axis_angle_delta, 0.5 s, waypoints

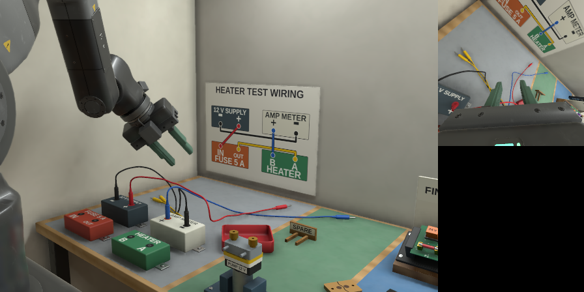R 587 239 151, 63 -20 -75, 43 -71 56, 38. Base. Camera -28 -394 347, 75 63 -20, 64 -77 0

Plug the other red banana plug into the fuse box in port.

position: 6.9 -5.0 0.0; rotation: -0.70 0.17 0.70 33.8
